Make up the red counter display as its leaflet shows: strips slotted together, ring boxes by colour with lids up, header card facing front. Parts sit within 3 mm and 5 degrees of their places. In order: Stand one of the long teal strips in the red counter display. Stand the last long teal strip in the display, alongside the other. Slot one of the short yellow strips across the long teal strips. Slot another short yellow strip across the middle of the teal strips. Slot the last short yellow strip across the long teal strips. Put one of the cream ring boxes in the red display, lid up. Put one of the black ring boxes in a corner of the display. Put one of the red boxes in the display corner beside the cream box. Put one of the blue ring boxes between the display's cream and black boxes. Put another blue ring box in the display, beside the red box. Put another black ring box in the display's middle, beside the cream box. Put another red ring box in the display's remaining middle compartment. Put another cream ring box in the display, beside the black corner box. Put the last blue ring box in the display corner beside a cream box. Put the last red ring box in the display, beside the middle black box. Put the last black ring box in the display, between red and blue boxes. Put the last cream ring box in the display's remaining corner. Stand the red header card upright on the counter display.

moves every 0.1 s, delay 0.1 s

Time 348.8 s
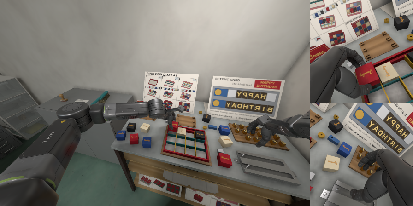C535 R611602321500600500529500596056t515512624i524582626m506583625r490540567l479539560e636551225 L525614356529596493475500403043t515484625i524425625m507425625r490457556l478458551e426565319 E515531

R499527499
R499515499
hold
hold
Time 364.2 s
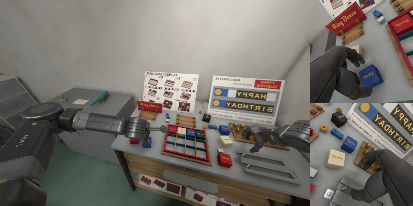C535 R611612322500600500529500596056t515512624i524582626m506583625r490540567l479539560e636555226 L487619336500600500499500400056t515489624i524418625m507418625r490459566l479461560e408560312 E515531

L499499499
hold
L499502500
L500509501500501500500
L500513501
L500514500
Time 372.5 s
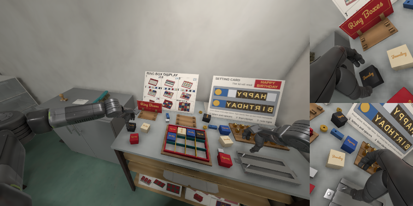C535 R611612322500600500529500596056t515512624i524582626m506583625r490540567l479539560e636555226 L459619365500600500486500401056t515489624i524418625m507417626r490460566l479461560e389558298 E515531

L500505500
L500511500
L500514499
L499512499
L499507499
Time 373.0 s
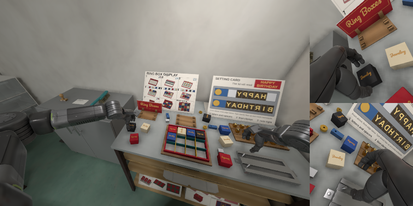C535 R611612322500600500529500596056t515512624i524582626m506583625r490540567l479539560e636555226 L460623365500600500486500401056t515489624i524418625m507417626r490460566l479461560e390560299 E515531

hold
hold
Lt500497500i500503500m500503500
Lt500495500i500505500m500505500
Lt500495500i500505500m500505500
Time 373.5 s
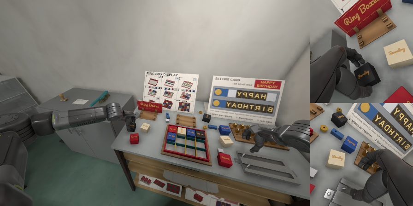C535 R611612322500600500529500596056t515512624i524582626m506583625r490540567l479539560e636555226 L460625365500600500486500401055t515488624i524418625m507418626r490460566l479461560e390560299 E515531

Lt500496500i500505500m500505500
Lt500496500i500505500m500506500
Lt500501500i500505500
Lt500497499i499501500m500501499
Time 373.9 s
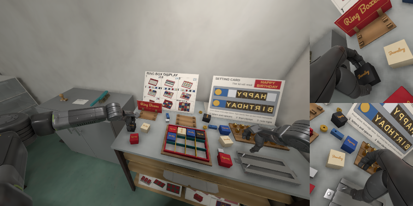C535 R611612322500600500529500596056t515512624i524582626m506583625r490540567l479539560e636555226 L460625365500600500486500401045t515485625i524424625m507424626r490460566l479461560e390560299 E515531

Lt501491499i499501500m499502499r500499498l500500498
L500497500t501488499r500500497l501500497
L500486500i500504499m500504499r500500497
L501472499t500491499i500506499m500505499r500500497l501499497
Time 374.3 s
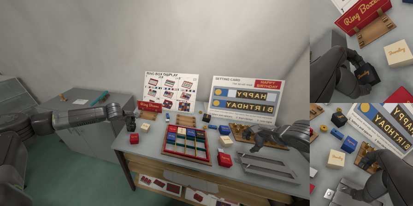C535 R611612322500600500529500596056t515512624i524582626m506583625r490540567l479539560e636555226 L459625365500600500486500401044t515483624i523424626m506424625r490459564l479461558e390560299 E515531

L506459497m500506499r500500497
L515454493r500500497l500500498e505483505
L531462488r500500497l500500498e516484514
L544475484500501501500e524489521
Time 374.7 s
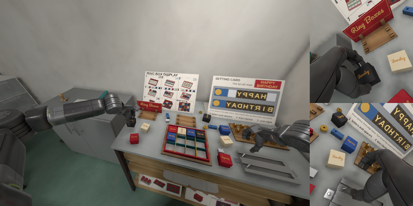C535 R611612322500600500529500596056t515512624i524582626m506583625r490540567l479539560e637555226 L462611364501600500486500401043t515483624i524425625m506425626r490460561l479460555e390556299 E515531

L552486482500502501500r500499497l500499498e531491525
L553491481500503500500
L554493481500503500500
L553497480500503500500r500499499l500499498
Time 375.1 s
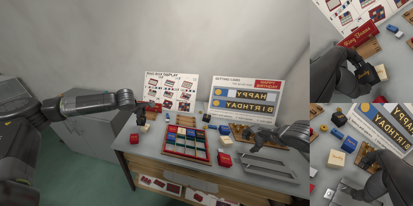C535 R611612322500600500529500596056t515512624i524582626m506583625r490540567l479539560e636555226 L481603358500600500484500401043t515483624i524425625m506425626r490459558l479459552e401552308 E515531

L553498481500502500500
L553499481500502499500e547496519
L554501481500503500500r499499499
L552502481500503500500
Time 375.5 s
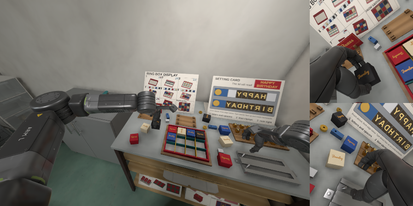C535 R611612322500600500529500596056t515512624i524582626m506583625r490540567l479539560e636555226 L506603349500600500480500402043t515483624i524425625m506425626r490458557l478458551e424551319 E515531

L551505481500503500500
L548507482500503499500e547503507
L541510485e542503504
L534513487
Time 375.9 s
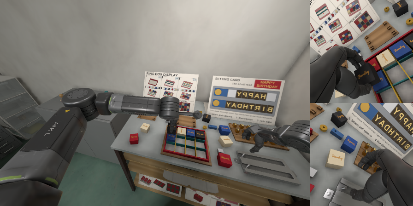C535 R611612322500600500529500596056t515512624i524582626m506583625r490540567l479539560e636555226 L524605343499600500476500403043t515483624i524425625m506425626r490458556l478458551e438552322 E515531

L523517491
L513518494
L505512497
hold
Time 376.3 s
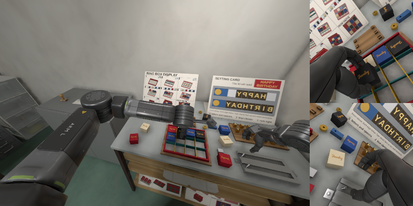C535 R611612322500600500529500596056t515512624i524582626m506583625r490540567l479539560e636555226 L535612340500600500476500403043t515483624i524425625m506425626r490458556l478458551e449555322 E515531

hold
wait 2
L498499500
L497499500
hold
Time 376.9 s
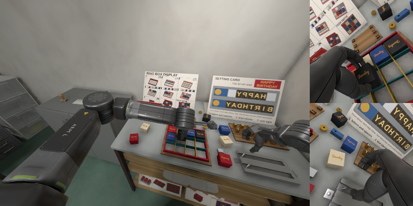C535 R611612322500600500529500596056t515512624i524582626m506583625r490540567l479539560e636555226 L535613339500600500476500403043t515483624i524425625m506425626r490458556l478458551e450556322 E515531

hold
hold
L498504499504500495500
L497508498507500489500
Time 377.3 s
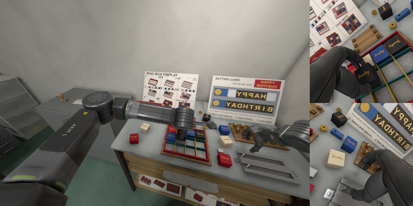C535 R611612322500600500529500596056t515512624i524582626m506583625r490540567l479539560e636555226 L535613339500600500476500403043t515483624i524425625m506425626r490458556l478458551e450556322 E515531

L494511497508500487500
L493509496507500488500t499491499r500499500
L493508496
L495506496500500500500
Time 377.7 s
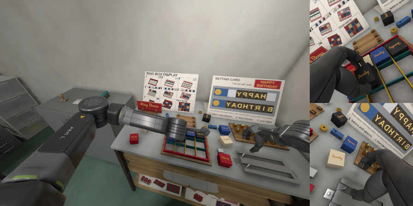C535 R611612322500600500529500596056t515512624i524582626m506583625r490540567l479539560e636555226 L534617339515598509477513404043t515483624i524425625m506425626r490457556l478458551e443562322 E515531

L500505500496500507500
L505505503494500511500e520490501
L506504504493500512500
L505503502494500510500t500493499i500503500m500503499
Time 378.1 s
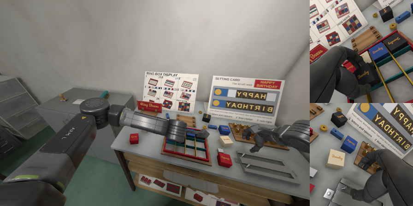C535 R611612322500600500529500596056t515512624i524582626m506583625r490540567l479539560e636555226 L534620339509599506476508403043t514483624i524425625m506425626r490457556l478458551e445562322 E515531

L502501501496500506500t500498500i500501500m500501500
Lt500501500i500499500m500499500
Lt500501500i500499500m500499500
Lt500502500i500498500m500498500
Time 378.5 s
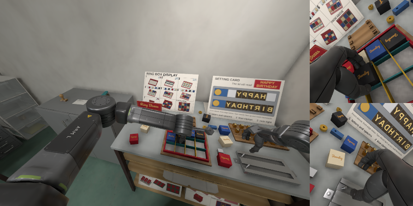C535 R611612322500600500529500596056t515512624i524582626m506583625r490540567l479539560e636555226 L535621340499600500476500403045t514485625i524424626m506424626r490457556l478458551e450560322 E515531

Lt500502500i500497500m500498500
Lt500504500i500496500m500496500
Lt501502500m500496500r500501502l500501501
Lr500502506l501502505
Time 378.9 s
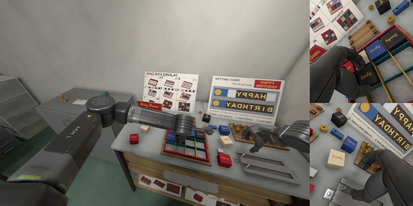C535 R611612322500600500529500596056t515512624i524582626m506583625r490540567l479539560e636555226 L535621340499600500476500403051t514487625i524421626m506421626r490457556l478458551e451560322 E515531

hold
R497499498 L498497499r500501504
R487499495 L494487500l500500502
R473500490 L486477500t500501500i500498500m500499500r500500502
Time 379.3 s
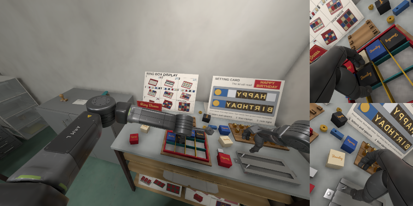C535 R611612322500600500529500596056t515512624i524582626m506583625r490540567l479539560e636555226 L535621340499600500476500403054t514488625i524420626m506418626r490459562l479460555e450560322 E515531

R459500486500499500500 L470474501500497499500r500500502l500500502
R450501483 L455479501500495500500r500500502l501501502e462486498
R448504482 L445485502500492500500r500500502l501501502e455489496
R453508483e496501519 L444490502500490500500e455492493
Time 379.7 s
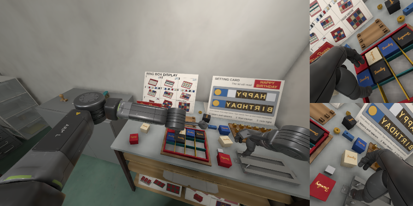C535 R597613317500600500529500596056t515512624i524582626m506583625r490540567l479539560e635555229 L524613340500600500479500402056t514489625i524418626m506418626r490459564l478461558e440555322 E515531

R467514487 L443496502500489500500r500501501l500500501e454498490
R480515493 L445496503500490500500r500501501e454498487
R491512496 L444500502499490501500e455500485
L443501502500490501500e453501481
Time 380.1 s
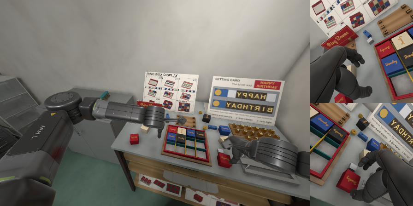C535 R583618312500600500529500596056t515511624i524582626m506583625r490540567l479539560e634556235 L503610341500600500493501400056t514489625i524418626m506418626r490460566l479461559e422553318 E515531

L444503502500489500500e456502478
L446505502500488500500e459503477
R499500499 L453510501500491501500e466506479
L461513501500496501500e470507479
